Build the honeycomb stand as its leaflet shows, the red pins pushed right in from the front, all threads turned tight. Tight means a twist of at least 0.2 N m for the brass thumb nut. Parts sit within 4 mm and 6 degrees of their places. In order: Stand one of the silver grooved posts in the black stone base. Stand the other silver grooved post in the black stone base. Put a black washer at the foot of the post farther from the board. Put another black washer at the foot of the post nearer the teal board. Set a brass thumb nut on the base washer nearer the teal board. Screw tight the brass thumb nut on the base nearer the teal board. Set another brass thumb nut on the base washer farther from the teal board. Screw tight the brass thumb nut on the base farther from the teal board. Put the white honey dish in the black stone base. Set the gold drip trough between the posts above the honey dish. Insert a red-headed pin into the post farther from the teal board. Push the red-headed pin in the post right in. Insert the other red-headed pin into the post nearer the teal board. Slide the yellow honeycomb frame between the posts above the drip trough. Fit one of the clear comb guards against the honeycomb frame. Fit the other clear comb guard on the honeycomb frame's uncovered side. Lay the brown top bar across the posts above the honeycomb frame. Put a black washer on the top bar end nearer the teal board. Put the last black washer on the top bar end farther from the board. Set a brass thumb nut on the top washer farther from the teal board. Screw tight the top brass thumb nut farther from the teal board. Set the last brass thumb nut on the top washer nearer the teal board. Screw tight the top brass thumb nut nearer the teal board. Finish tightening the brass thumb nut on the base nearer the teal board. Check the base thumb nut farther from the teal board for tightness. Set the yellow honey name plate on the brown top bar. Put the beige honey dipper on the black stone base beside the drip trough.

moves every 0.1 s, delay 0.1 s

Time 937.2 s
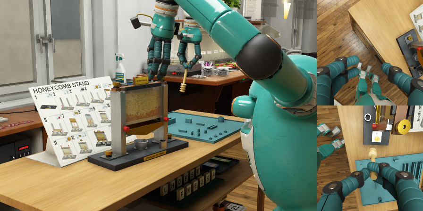C512 R529541643493599509416489553000t500493645i512503645m488510647e566509702 L498534513480597515475480595038t500528645i512473646m488473647e554520462

R472500475510457494500e484474464 Le501499499
R471501475510458493500e485475461 Le500500499
R471501476511459492500e483482460
R471503476511459491500e478493461
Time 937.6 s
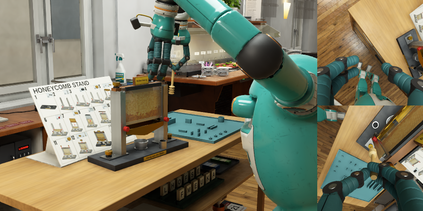C512 R514541631493597523402497483000t500493645i512503645m488510647e556496681 L498534513480597516475480595038t500528645i512473646m488473647e555520462

R472510477511460490500e474504465
R477525481509466491500
R484540485506475494500
R492551492503486497500
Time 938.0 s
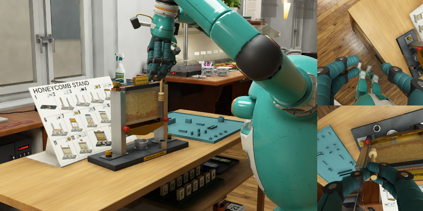C512 R504552623491594532423514438000t500493645i512503645m488510647e545501669 L498534513480597516475480595038t500528645i512473646m488473647e554520462

R498554498e488519502
R500550501
R501543502
R502534503
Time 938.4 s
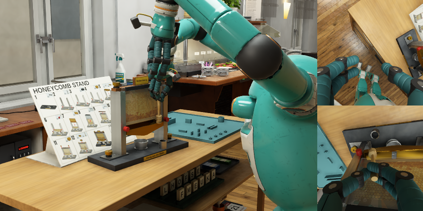C512 R503573622490594533425515435000t500495643i512502644m488507645e541509670 L498534513480597516475480595038t500528645i512473646m488473647e554520462

R501524503t500503499
R500513502t500501500i500500501m500500501
R501506501t500499501i500501501
hold
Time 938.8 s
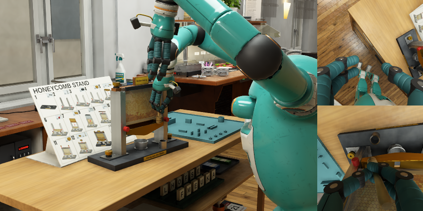C512 R504581623490594533425515435000t500495644i512504646m488506646e539513671 L498534513480597516475480595038t500528645i512473646m488473647e554520462

Rt500502499i500498499m500499499
Rt500503499i500497499m500498499
Rt500504498m500497499
Rt500505498i500496499m500497499
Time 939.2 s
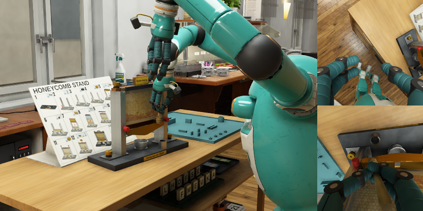C512 R504581623490594533425515435000t500495644i512503645m488505646e539513671 L498534513480597516475480595038t500528645i512473646m488473647e554520462

Rt500505498m500497499
Rt500503499i500498499m500498499
R501498499499500500500i500497499
R503496499497500500500
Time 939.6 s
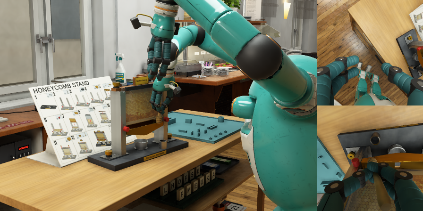C512 R504580623490594532425514435000t500496644i512503646m488505645e539513671 L498534513480597516475480595038t500528645i512473646m488473647e554520462

R504497500493500500500
R504500501488500500500t500502499i500498499m500499500
R504502502485500500500t500501500
R505502503485499500500
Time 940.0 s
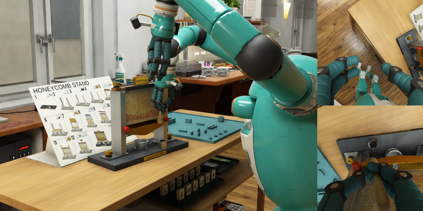C512 R506580623490598517425503434000t500496644i512503646m488505646e543514680 L498534513480597516475480595038t500528645i512473646m488473647e554520462

R505502502486499500500m500499500
R504501501487500500500
R502501501492500500500t500502499
hold
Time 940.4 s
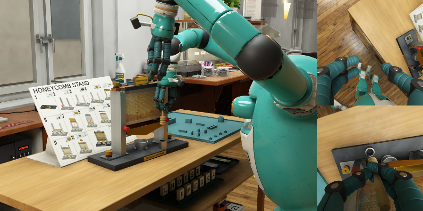C512 R507580623489599499426491434000t500495645i512503646m488505646e548518690 L498534513480597516475480595038t500528645i512473646m488473647e554520462

hold
hold
R500507500
R500514500
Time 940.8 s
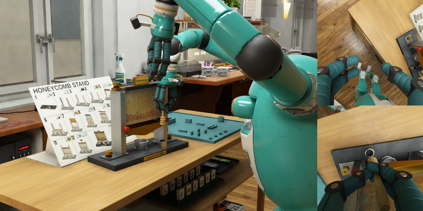C512 R507582623489599499426491434000t500496644i512503646m488505646e548518690 L498534513480597516475480595038t500528645i512473646m488473647e554520462

R500517501
R500517501e498504500
R500517500
R500516500
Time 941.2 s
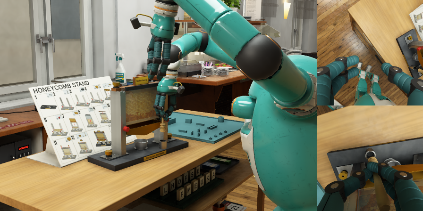C512 R507589624490599499426491434000t500496644i512503646m488505646e547521690 L498534513480597516475480595038t500528645i512473646m488473647e554521462

R500516500
R500515501
R500509500
hold
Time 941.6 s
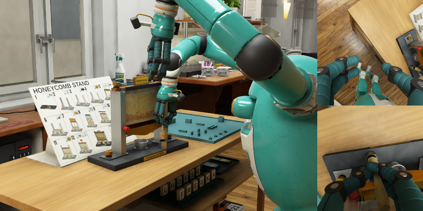C512 R507595624490599499426491434000t500496644i512503646m488505646e545524690 L498534513480597516475480595038t500528645i512473646m488473647e554521462

R500500500
hold
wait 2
R500503501
R500505501
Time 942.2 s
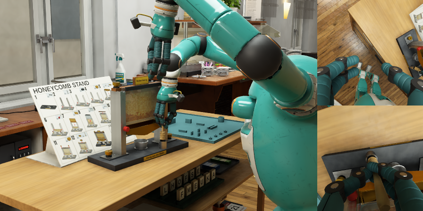C512 R507595624489599499426491434000t500496644i512503646m488505646e545524690 L498534513480597516475480595038t500528645i512473646m488473647e554521462

R500507501
R500508500
R500510500
R500510500
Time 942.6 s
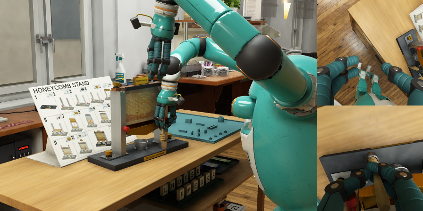C512 R507599624489599499426491434000t500496644i512503646m488505646e545525690 L498534513480597516475480595038t500528645i512473646m488473647e554521462

R500511500
R500510500
R501506500
hold
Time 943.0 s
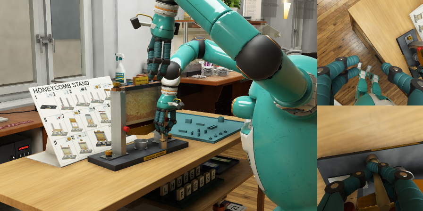C512 R507603624490599499426491434000t500496644i512503646m488505646e544528690 L498534513480597516475480595038t500528645i512473646m488473647e554521462

hold
hold
Rt500500499i500501500m500500499
Rt500492501i500508501m500507500
Rt500484501i500516501m500515501
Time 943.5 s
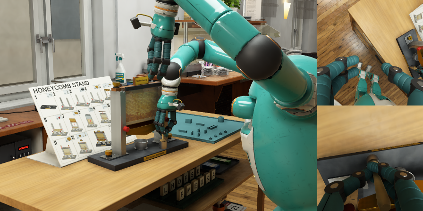C512 R507603624489599499426491434000t500494644i512504646m488506646e544528690 L498534513480597516475480595038t500528645i512473646m488473647e554521462

Rt500482502i500516501m500517501
Ri500517500m500515500
Rt500493500i500514500m500511500
Ri500507500m500505500
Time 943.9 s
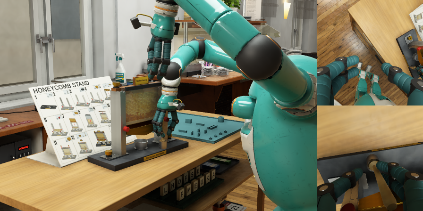C512 R507603624489599499426491434027t500478646i512521646m488522646e544528690 L498534513480597516475480595038t500528645i512473646m488473647e554521462

Ri500501500m500500501
Ri500498500m500498500
hold
Ri500498500
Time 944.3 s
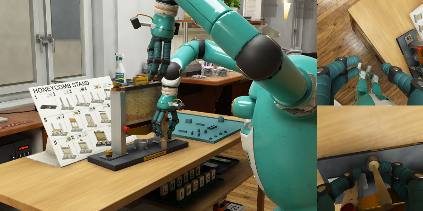C512 R507603624489599499426491434031t500476645i512524646m488524647e544528690 L498534513480597516475480595038t500528645i512473646m488473647e554521462

Ri500499500m500499500
hold
hold
hold
